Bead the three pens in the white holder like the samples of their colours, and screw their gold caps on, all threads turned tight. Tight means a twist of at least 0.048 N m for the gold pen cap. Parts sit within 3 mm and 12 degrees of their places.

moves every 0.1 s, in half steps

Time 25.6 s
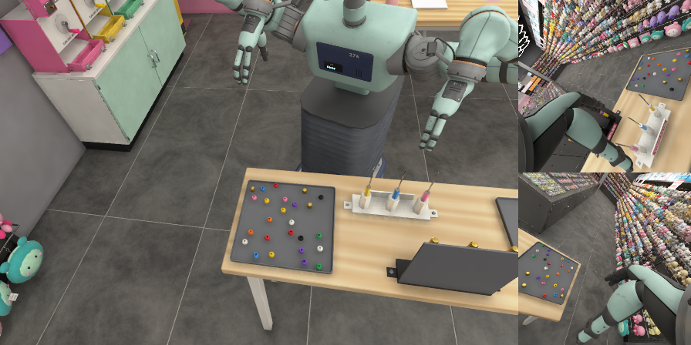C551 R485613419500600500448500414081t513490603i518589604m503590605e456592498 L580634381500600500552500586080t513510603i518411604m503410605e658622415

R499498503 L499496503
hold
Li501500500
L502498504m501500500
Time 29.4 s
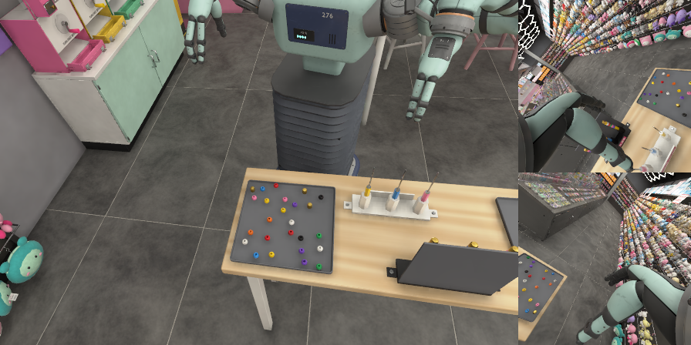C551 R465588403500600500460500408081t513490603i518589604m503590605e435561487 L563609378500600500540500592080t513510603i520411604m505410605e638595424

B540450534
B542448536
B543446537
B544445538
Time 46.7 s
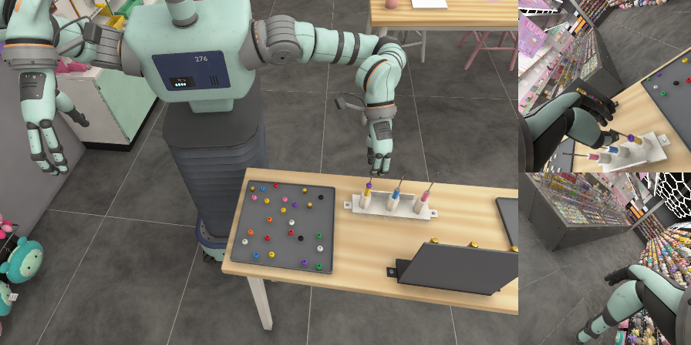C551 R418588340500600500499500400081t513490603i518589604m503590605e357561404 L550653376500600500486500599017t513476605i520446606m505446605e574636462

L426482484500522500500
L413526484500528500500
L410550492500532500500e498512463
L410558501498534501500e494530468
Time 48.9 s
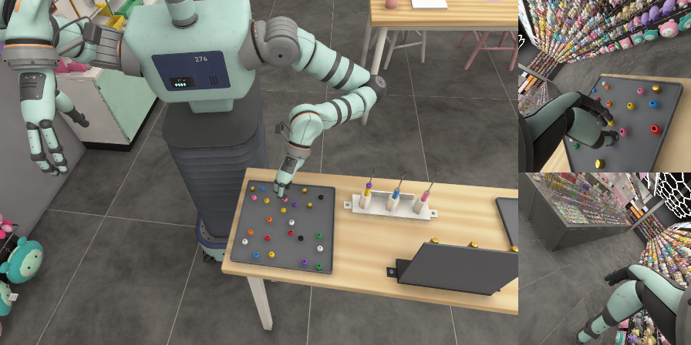C551 R418588340500600500499500400081t513490603i518589604m503590605e357561404 L499687384500600500550500587017t513476605i520446606m505446605e565659451

hold
hold
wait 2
L496520502500496500500
L496542502500490500500
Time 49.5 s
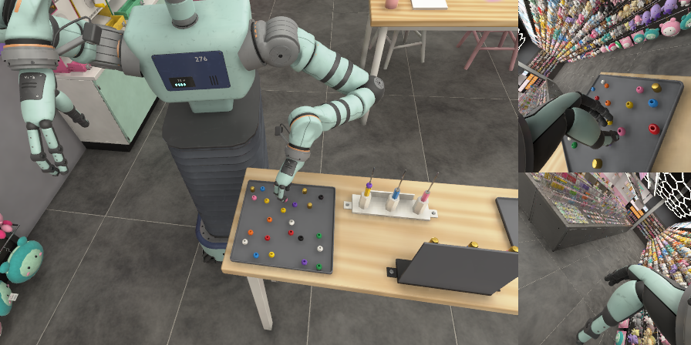C551 R418588340500600500499500400081t513490603i518589604m503590605e357561404 L499691383500600500548500588017t513476605i520446606m505446605e564660452

L498542501500488500500
L498530501498490501500t500496499i500504499m500502500
L499520503500494500500t500494499i500507499m500505500
L499510503t500494500i500506500
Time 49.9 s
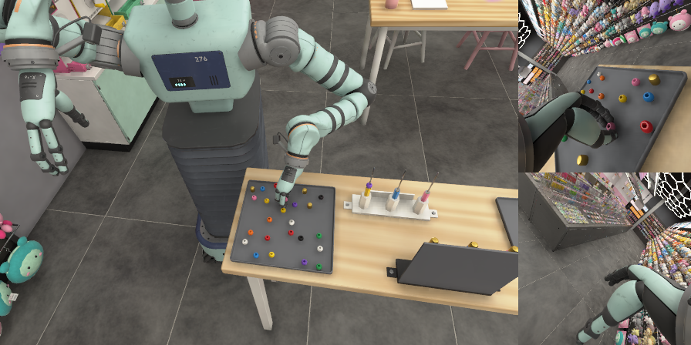C551 R418588340500600500499500400081t513490603i518589604m503590605e357561404 L499697383500600500542500591011t513473604i520450605m505448605e560666456

Li500505500m500505500
Lt500501500i500499500m500505500
Lt500498499i499502499m500500499
Lm500500499
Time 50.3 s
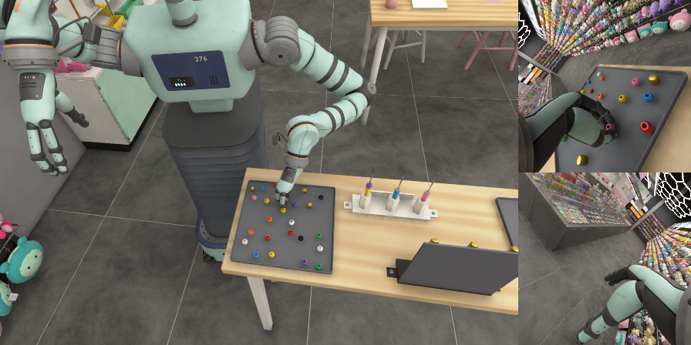C551 R418588340500600500499500400081t513490603i518589604m503590605e357561404 L499697383500600500542500591009t513473605i520451605m505451605e560666456

hold
L499496503
L501488502
L504470498
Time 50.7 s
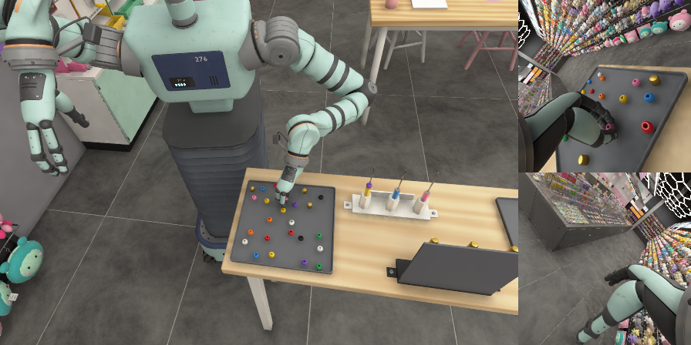C551 R418588340500600500499500400081t513490603i518589604m503590605e357561404 L500696383500600501542499591009t512472604i520451605m505450605e561665456

L509452491498496501500
L524436480498490501500e519470471
L540424468500484500500
L554422464500478500500
